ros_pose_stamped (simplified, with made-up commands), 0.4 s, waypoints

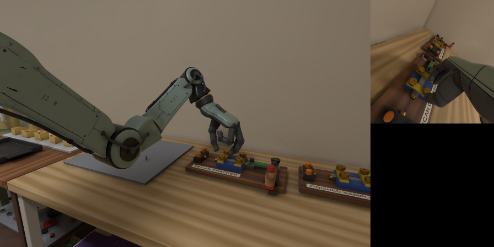R 699 -231 91, 0 0 -100, 2 -100 0, 37, tips 19 28 148, 31 84 150, 8 84 150, -13 48 79. Base. Camera -17 -432 362, 87 43 -24, 44 -90 0
pose: {position: {x: 0.6994, y: -0.2314, z: 0.0910}, orientation: {x: 1.000, y: 0.010, z: 0.000, w: 0.000}}
gripper: {position: 0.0365}
thumb: {thumb_x: 0.0192, thumb_y: 0.0284, thumb_z: 0.1485}
index: {index_x: 0.0308, index_y: 0.0841, index_z: 0.1498}
middle: {middle_x: 0.0079, middle_y: 0.0839, middle_z: 0.1498}
ring: {ring_x: -0.0130, ring_y: 0.0481, ring_z: 0.0793}
base: {forward: 0.0000, left: 0.0000, turn_left: 0.000}

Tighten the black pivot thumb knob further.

pose: {position: {x: 0.7362, y: -0.3205, z: 0.0925}, orientation: {x: 0.972, y: 0.235, z: 0.001, w: 0.000}}
gripper: {position: 0.0363}
thumb: {thumb_x: 0.0194, thumb_y: 0.0281, thumb_z: 0.1485}
index: {index_x: 0.0307, index_y: 0.0837, index_z: 0.1498}
middle: {middle_x: 0.0079, middle_y: 0.0840, middle_z: 0.1498}
ring: {ring_x: -0.0130, ring_y: 0.0480, ring_z: 0.0786}
